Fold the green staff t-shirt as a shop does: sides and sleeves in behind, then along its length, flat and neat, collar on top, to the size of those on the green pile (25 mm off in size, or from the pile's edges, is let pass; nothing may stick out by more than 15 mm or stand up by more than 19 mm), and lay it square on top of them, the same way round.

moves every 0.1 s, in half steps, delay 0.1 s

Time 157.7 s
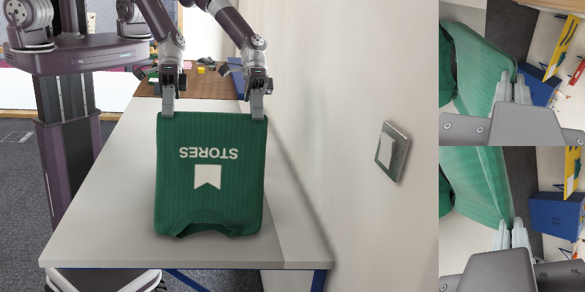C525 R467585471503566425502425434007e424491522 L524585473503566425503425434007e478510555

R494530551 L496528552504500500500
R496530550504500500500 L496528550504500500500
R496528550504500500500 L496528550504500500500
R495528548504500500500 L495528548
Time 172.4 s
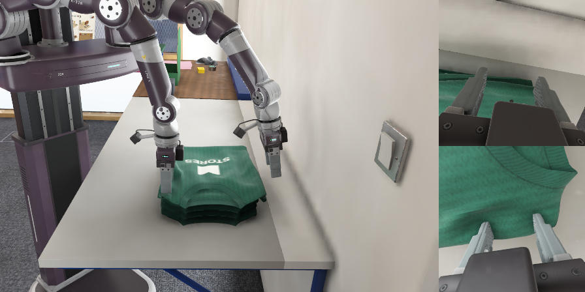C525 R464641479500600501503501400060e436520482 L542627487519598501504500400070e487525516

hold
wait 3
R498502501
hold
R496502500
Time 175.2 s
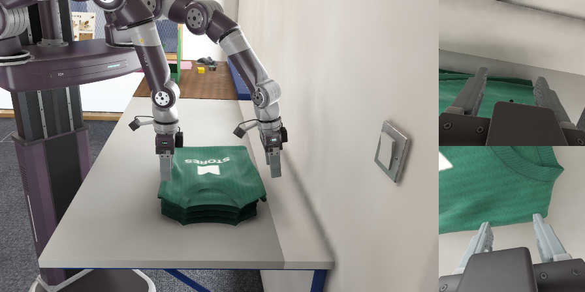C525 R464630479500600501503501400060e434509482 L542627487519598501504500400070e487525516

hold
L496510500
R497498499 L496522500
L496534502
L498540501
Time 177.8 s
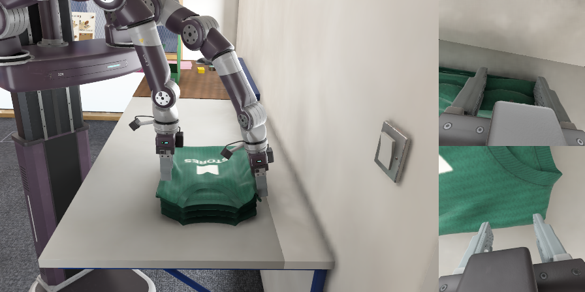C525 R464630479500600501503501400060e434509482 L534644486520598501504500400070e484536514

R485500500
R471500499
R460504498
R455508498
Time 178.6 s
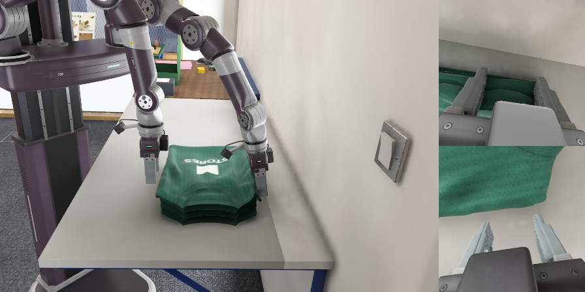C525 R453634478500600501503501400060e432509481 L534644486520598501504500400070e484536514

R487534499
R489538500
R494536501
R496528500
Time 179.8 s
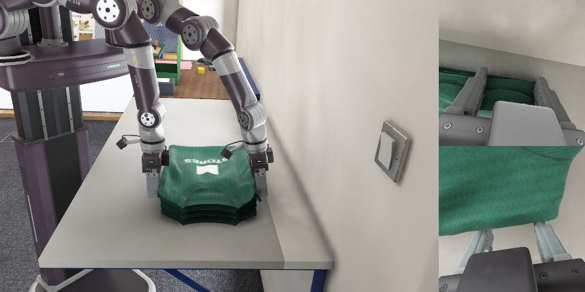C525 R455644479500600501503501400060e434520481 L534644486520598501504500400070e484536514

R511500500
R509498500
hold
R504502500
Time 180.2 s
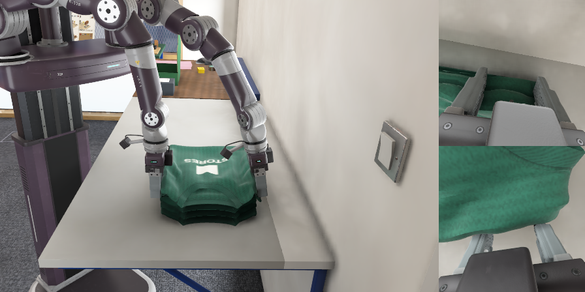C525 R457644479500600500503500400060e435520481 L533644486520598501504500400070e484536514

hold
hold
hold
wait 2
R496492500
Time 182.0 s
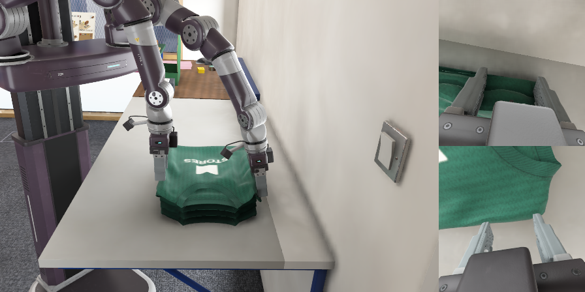C525 R461630479500600501503501400060e433509482 L534644486520598501504500400070e484536514

R513522501
R506526499
R504524500
R504522500
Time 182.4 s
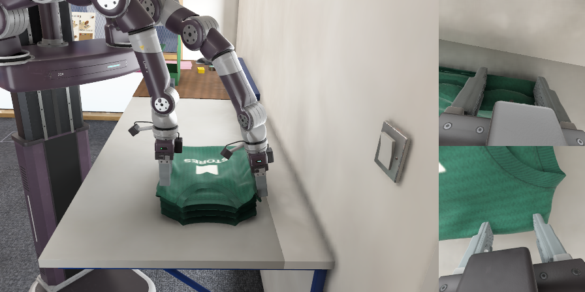C525 R464635479500600501503501400060e434514482 L534644486520598501504500400070e484536514

R503524501
R504520500
R500518500
R500514500
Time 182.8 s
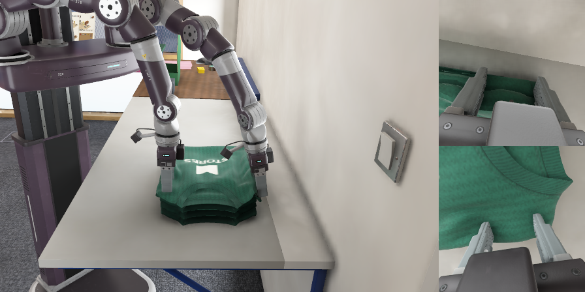C525 R465640479500600501503501400060e435519482 L534644486520598501504500400070e484536514

R497510499
hold
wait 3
R497502499
hold
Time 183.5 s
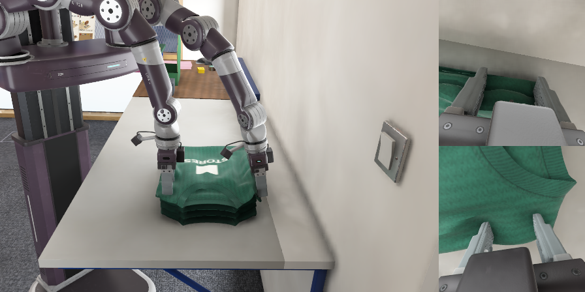C525 R465641479500600501503501400060e436520482 L534644486520598501504500400070e484536514

hold
R496504502
hold
R497502499
hold
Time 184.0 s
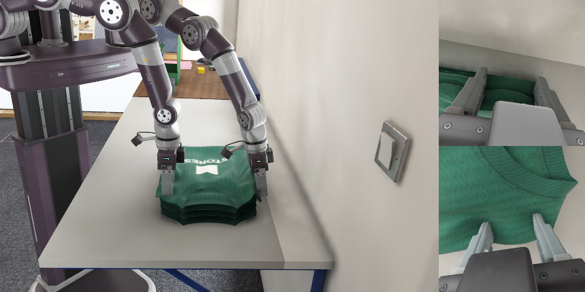C525 R465642479500600500503500400060e436521482 L534644486520598501504500400070e484536514

hold
hold
R497504499
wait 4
R496494502 L498496501
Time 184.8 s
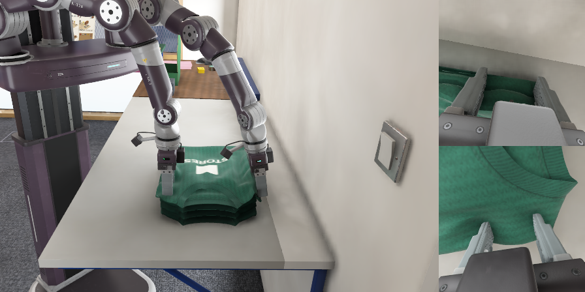C525 R465642479500600500503500400060e436521482 L534644486520598501504500400070e484536514

R496486502 L500490500
R497478499 L503484501
R496470502 L504478500
R498464505 L502474499
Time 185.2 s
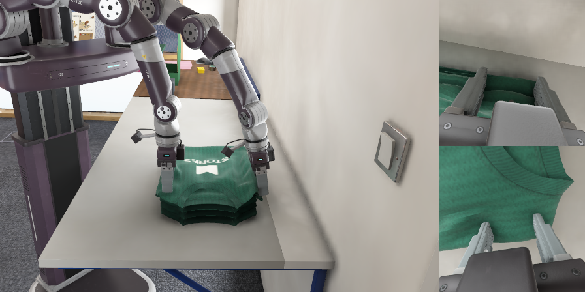C525 R465638479500600501503501400060e435517482 L535641486519598501504500400070e485534514

R498462510 L498468501501500502500
R497462523 L496466500
R499464538 L496464500500500504500
R500472546 L496466500501500506500
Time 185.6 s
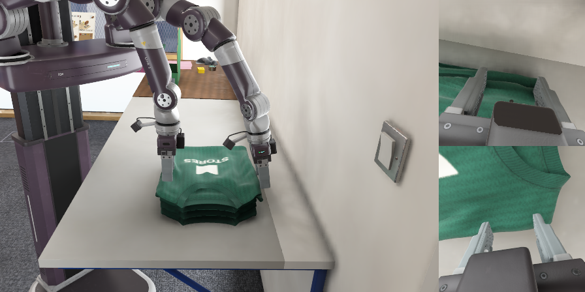C525 R465630484500600500503500400060e434510485 L534635486518598501504500400070e485528514

R498482551 L496468500501500506500
R497490554 L491474500500500509500
R501494556 L487478499500500509500
R501494561 L480482500500500511500
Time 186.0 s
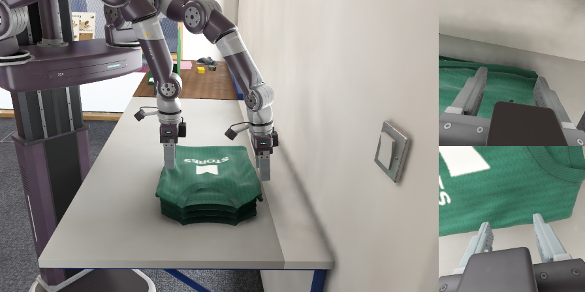C525 R466628495500600500503500400060e433508493 L533629486512599501504500400070e485524515

R499496562 L476484500500500511500
R498496551 L478488499500500509500
R499498538 L482492499499500507500
R498498521 L488496499500500504500
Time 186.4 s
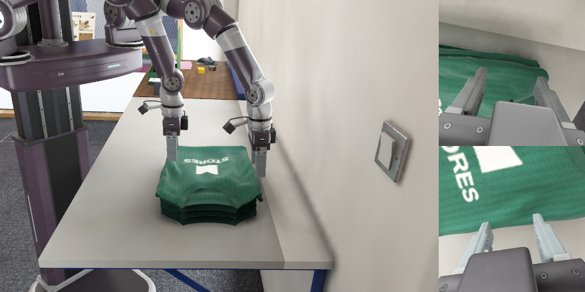C525 R466627506500600500503500400060e433508500 L529627486506600501504500400070e485521515

hold
hold
hold
B501499500
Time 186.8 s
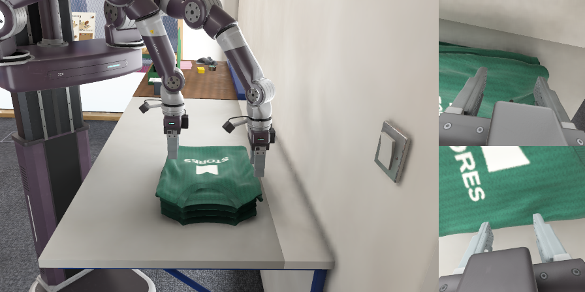C525 R466627506500600500503500400060e433508501 L529627486505600501504500400070e485522515

B507493500
B516482500
B524473500
B526471500
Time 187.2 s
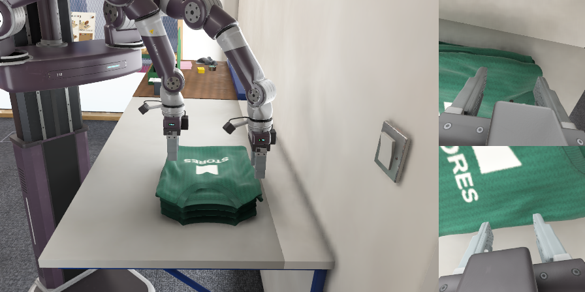C525 R466627499500600500503500400060e433508492 L529627479505600500504500400070e485522506

B521477500
B511489500
hold
hold
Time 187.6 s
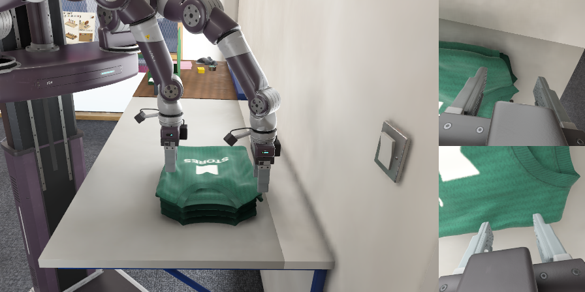C525 R467627488500600501503501400060e433508484 L530628468505600501504501400070e486521498

hold
hold
hold
hold
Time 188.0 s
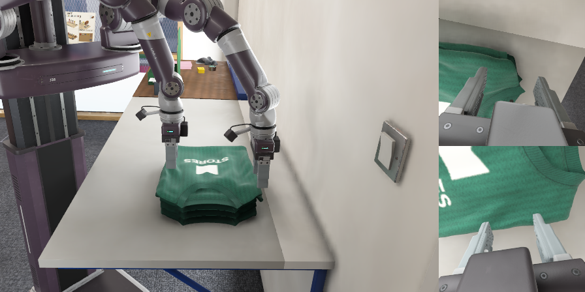C525 R467627490500600501503501400060e433508484 L530627469505600501504501400070e486522498

hold
hold
hold
hold
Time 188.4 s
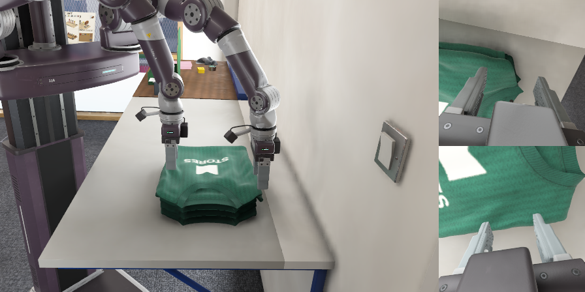C525 R467627490500600500503500400060e433508484 L530627470505600501504500400070e486521498

R498498486502500499480 L494500496503500501470
R499498474504500500500 L489502496504500500500
R499500463506500499500 L483504496507500501500
R499500457506500499500 L479506496510500502500
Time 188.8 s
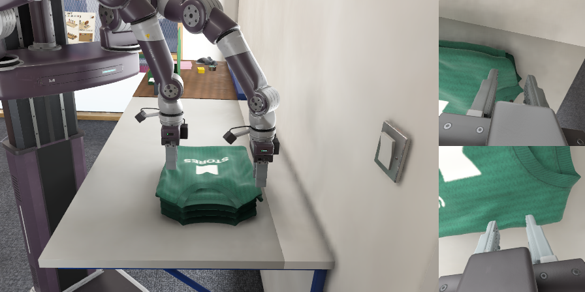C525 R467627485500600503503503400040e434508480 L528628469504600504504503400040e485523497

R499500452509500500500 L479506496510500502500
R501500454509500500500 L479506496510500502500
R501502454509500500500 L477508497510500502500
R501504454509500500500 L479506496510500502500
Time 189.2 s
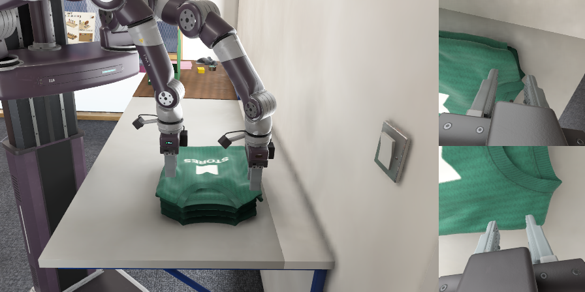C525 R468628476499600510503510401040e434509471 L524630468502599511504511401040e483525494

R502510455511500500500 L479506496510500502500
R501516458511500500500 L478506494508498503500
R500516465508500499500 L482506495508500503500
R499514474506500499500 L486504498505500502500
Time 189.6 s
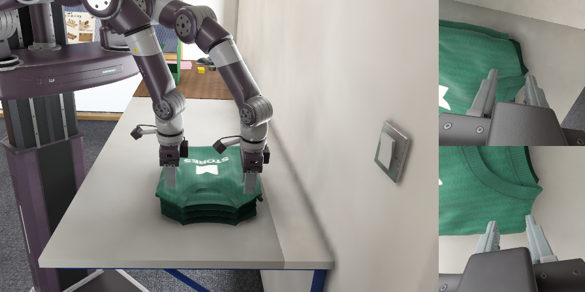C525 R468631467499599517503517402040e434513462 L521632467500599517504517402040e481529492

L491500500503500501500
R498500496
hold
hold
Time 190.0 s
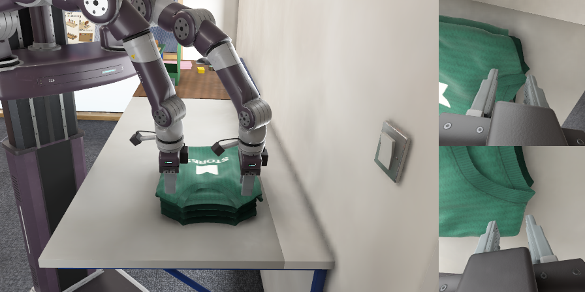C525 R469632465499598518503518402040e435515460 L520632467499598518504518402040e481530491

R493506499 L498504501
R488512497 L499512498
R485518496 L501518497
R486520498 L501520497
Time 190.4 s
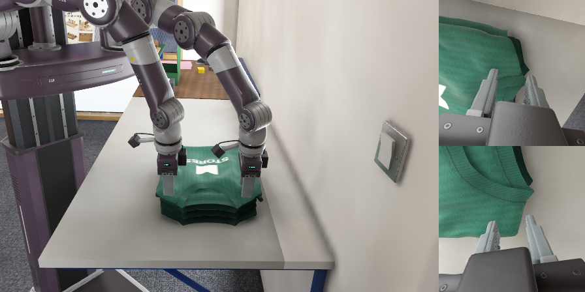C525 R467635465499598518503518402040e434516460 L520634467499598518504518402040e481533491

R490522498 L500522500
R494524501 L498522501
R496522502 L496522502
R498520501 L496520500
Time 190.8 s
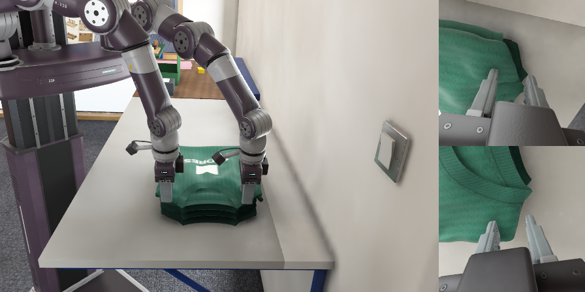C525 R466640465499598518503518402040e435521460 L521640467499598518504518402040e481539492

R498518501 L497516499
R497514499 L498512501
L498506501
hold
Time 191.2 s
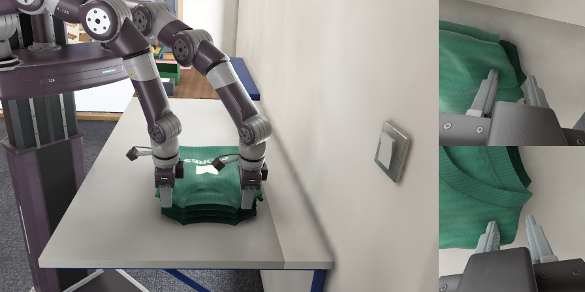C525 R466643464499598518503518402040e435524459 L521643466499598518504518402040e480543492

R498500501
hold
hold
hold
R496500502506500499500 L498500501505500496500
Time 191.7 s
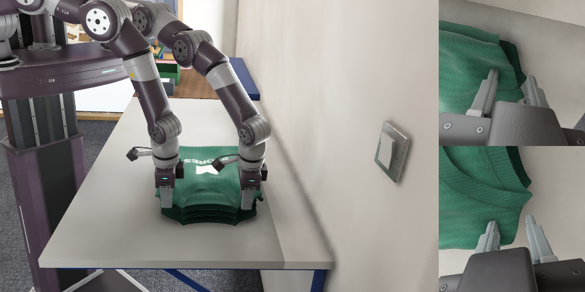C525 R466643464499598518503518402040e435524459 L521643466499598518504518402040e480543492

R496502502513500499500 L498500501508502494500
R498502501517500499500 L496502502511502491500e489516490
R498502501518500501500 L495502502511502491500
R498502501518500501500 L496500502509502492500
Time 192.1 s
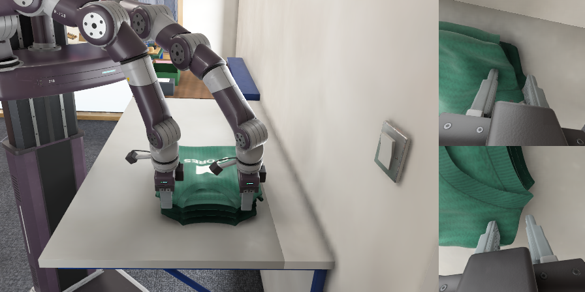C525 R466643465499596529503529404040e434527456 L520644467505597525504525403040e478545490

R498500501515500500500
hold
Le504500494
R498500501
